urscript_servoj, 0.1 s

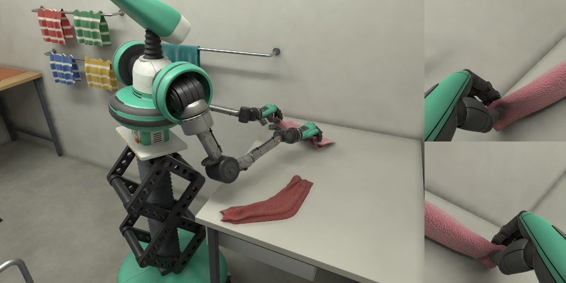R joints 15 17 -9 88 -6 -22 24, 644 -250 244, 62 -1 -78, 78 0 62, 0, tips 10 42 123, 18 56 126, 2 56 126, -12 52 120, -27 51 109. L joints 47 10 -67 72 -35 -54 87, 647 -21 245, 63 0 -78, -78 1 -63, 1, tips 17 -42 123, 22 -59 126, 4 -56 125, -12 -52 120, -27 -53 109. Torso joints 281. Base. Camera -405 -1077 976, 46 74 -50, 84 -54 -4
servoj([0.2668, 0.2907, -0.1606, 1.5397, -0.1034, -0.3907, 0.4200]) # right
rq_move(255) # right
set_thumb([0.010, 0.042, 0.123]) # right
set_index([0.018, 0.056, 0.126]) # right
set_middle([0.002, 0.056, 0.126]) # right
set_ring([-0.012, 0.052, 0.120]) # right
set_little([-0.027, 0.051, 0.109]) # right
servoj([0.8124, 0.1784, -1.1739, 1.2527, -0.6147, -0.9356, 1.5160]) # left
rq_move(254) # left
set_thumb([0.017, -0.042, 0.123]) # left
set_index([0.022, -0.059, 0.126]) # left
set_middle([0.004, -0.056, 0.125]) # left
set_ring([-0.012, -0.052, 0.120]) # left
set_little([-0.027, -0.053, 0.109]) # left
set_torso([0.281])
set_base([0.000, 0.000, 0.0000])

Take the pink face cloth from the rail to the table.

servoj([0.1905, 0.2410, -0.1128, 1.5476, -0.1769, -0.2830, 0.4277]) # right
set_thumb([0.019, 0.068, 0.110]) # right
set_index([0.019, 0.036, 0.118]) # right
set_middle([0.004, 0.046, 0.121]) # right
servoj([0.7809, 0.1975, -1.2273, 1.2631, -0.7240, -0.9605, 1.6274]) # left
rq_move(255) # left
set_thumb([0.019, -0.068, 0.110]) # left
set_index([0.019, -0.040, 0.118]) # left
set_middle([0.004, -0.047, 0.121]) # left
set_little([-0.027, -0.052, 0.109]) # left
set_torso([0.282])
set_base([0.000, 0.000, -0.0004])
